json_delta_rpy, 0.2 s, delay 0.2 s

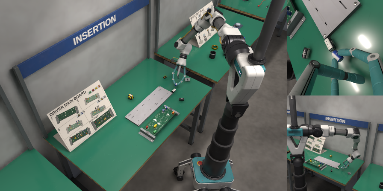R 254 -530 49, 27 58 -77, -30 -71 -63, 40, tips 0 53 154, 11 7 201, -12 6 201. Base. Camera 578 1031 1513, -3 -70 -71, -100 4 0

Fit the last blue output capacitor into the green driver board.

{"arm": {"position": {"x": 7.5, "y": 26.1, "z": 17.4}, "rotation": {"roll": -5.5, "pitch": -8.4, "yaw": 7.1}, "grip": 0.14}}
